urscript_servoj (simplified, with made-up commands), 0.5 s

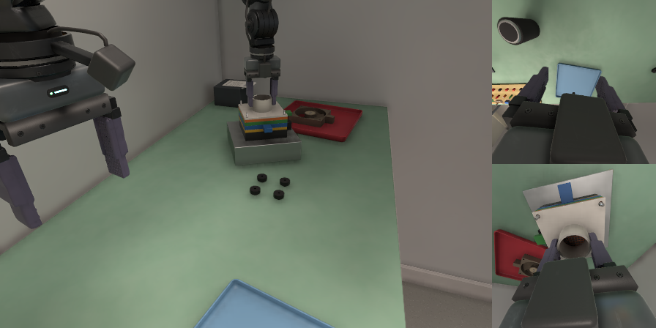R joints 82 47 -115 110 -62 -16 18, 386 -246 158, 0 0 -100, 75 67 0, 58. L joints -59 87 42 139 -80 -14 135, 251 390 269, 0 0 -100, 0 -100 0, 94. Torso joints 745. Base. Camera -56 527 453, 47 -73 -50, -84 -54 -2
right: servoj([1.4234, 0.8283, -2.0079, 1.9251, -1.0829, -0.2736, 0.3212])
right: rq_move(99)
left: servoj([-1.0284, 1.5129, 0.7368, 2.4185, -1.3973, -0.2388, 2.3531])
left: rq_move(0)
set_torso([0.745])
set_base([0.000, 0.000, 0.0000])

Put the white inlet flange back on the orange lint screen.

right: servoj([1.4216, 0.8275, -2.0083, 1.9231, -1.0811, -0.2743, 0.3197])
right: rq_move(58)
left: servoj([-1.0281, 1.5123, 0.7373, 2.4185, -1.3981, -0.2385, 2.3528])
set_base([0.000, 0.000, 0.0001])
